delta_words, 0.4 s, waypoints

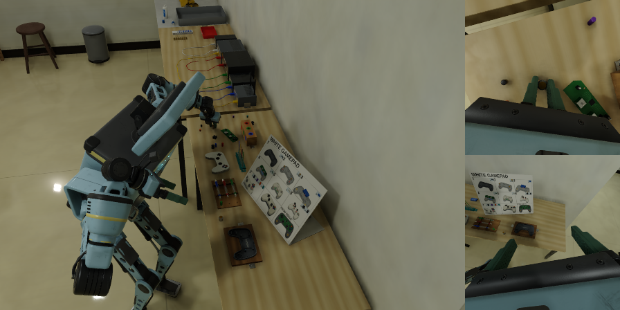R -156 885 867, 78 61 17, 43 -32 -85, 110. L -86 1342 1875, 15 92 37, 94 -2 -34, 19. Base. Camera 1364, 1 64 77, 100 -2 0

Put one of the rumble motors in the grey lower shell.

L right 18 up 95 near 113 cw 8 close 6 B500500500
